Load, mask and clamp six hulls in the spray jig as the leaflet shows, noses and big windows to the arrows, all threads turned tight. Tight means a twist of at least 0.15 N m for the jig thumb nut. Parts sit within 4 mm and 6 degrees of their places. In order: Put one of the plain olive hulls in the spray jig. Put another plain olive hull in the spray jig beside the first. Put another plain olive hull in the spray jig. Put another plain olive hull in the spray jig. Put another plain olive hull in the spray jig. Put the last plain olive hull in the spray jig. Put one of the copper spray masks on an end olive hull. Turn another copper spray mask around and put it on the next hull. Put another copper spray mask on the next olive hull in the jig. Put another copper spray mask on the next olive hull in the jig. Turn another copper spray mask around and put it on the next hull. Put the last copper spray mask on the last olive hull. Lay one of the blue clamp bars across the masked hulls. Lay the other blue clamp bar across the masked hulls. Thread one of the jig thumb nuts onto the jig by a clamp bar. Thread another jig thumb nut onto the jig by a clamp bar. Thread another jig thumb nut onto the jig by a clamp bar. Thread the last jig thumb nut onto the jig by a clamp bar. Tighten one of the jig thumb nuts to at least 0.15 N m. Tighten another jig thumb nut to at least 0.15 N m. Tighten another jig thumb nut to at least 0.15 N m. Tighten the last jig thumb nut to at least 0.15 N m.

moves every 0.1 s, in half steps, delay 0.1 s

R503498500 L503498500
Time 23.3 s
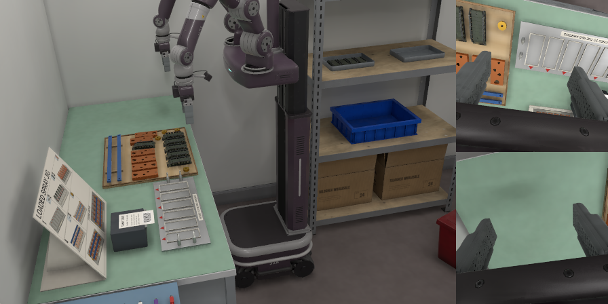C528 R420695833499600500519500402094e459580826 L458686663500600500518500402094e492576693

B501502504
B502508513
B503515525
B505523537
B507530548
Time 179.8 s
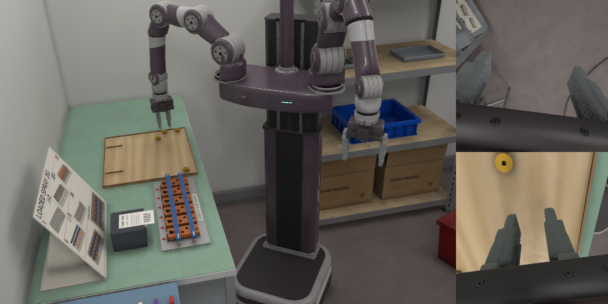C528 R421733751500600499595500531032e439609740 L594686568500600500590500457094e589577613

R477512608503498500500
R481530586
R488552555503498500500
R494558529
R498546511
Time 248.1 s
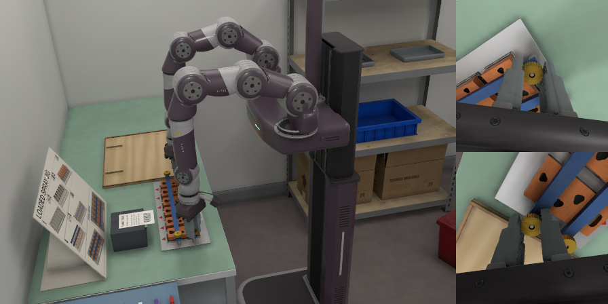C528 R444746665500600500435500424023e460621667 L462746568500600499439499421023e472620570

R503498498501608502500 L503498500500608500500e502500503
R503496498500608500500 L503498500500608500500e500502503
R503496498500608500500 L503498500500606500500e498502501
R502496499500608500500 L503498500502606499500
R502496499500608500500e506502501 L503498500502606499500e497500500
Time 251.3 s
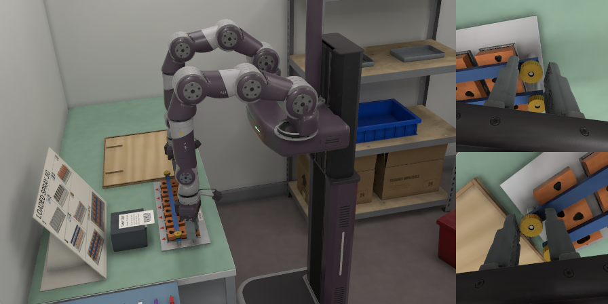C528 R444746665500600501489500401033e459621667 L462746568500600500494500400033e472620570

R500498500497392500500 L503498500500394500500
R501498502498392501500 L501498502500394500500
R501498502498392501500e512504503 L501498502500394500500
R502498499500392500500 L502498499500394500500
R503498500500392500500 L503498500500394500500
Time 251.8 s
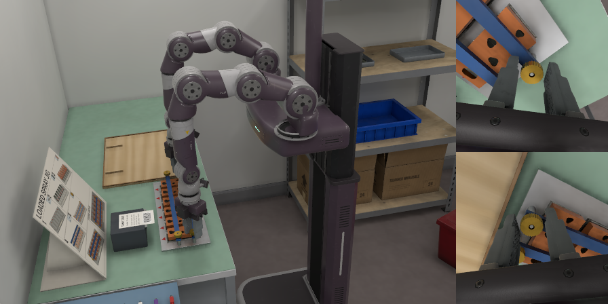C528 R444746665500600500579500439033e459621667 L462746568500600500583500444033e472620570

R503498500499392498500e501502502 L503498500500394500500
R500500500499392498500 L503500500500394500500
R501498502498392501500 L500500500498394501500e503502500
R503498500498392501500 L503500500498394501500
R502498499500392500500 L503496500501394502500
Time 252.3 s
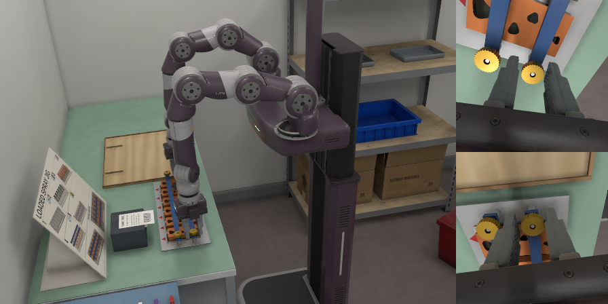C528 R444746665500600500593500537033e459621667 L462746568500600500591500542033e472620570

R503498500500392500500 L503498500501394502500
R503498500498394501500e501502502 L503500500498394501500
R500498500498400501482 L503498500498402501482
R501498502500438500500 L504498502500440500500e500500500
R503498500500488500500 L503498500500488500500e560514511
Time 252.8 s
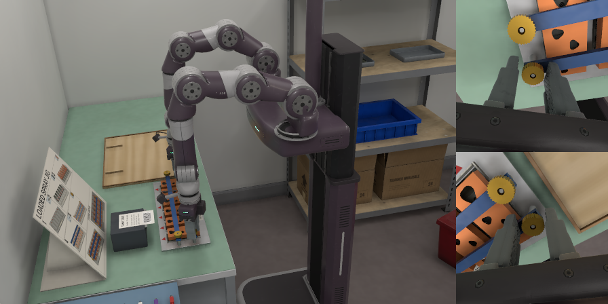C528 R444746664500600500518500598026e459621667 L462746568499600500513501599032e472620570

R502498499500544500500 L504498499500544500500
R502498499500588500500 L504498499499590498500e494500499
R502498499500606500500 L504498499499608498500e498502497
R502498499500608500490 L503498498500612500490e500502497
R502498499500608500500e503502500 L503498498500610500500e499502498
